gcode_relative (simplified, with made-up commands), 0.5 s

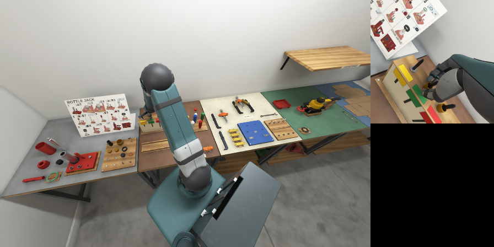R 617 -139 162, 3 -1 -100, 96 -27 3, 21, tips 15 29 125, 21 65 126, 4 65 126. Base. Head -46 52. Camera -7 119 866, 43 -44 -79, -72 -70 0

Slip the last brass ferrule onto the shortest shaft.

G91 G1 X23.7 Y-38.1 Z46.6 A2.1 B6.6 C-2.6 S21.2
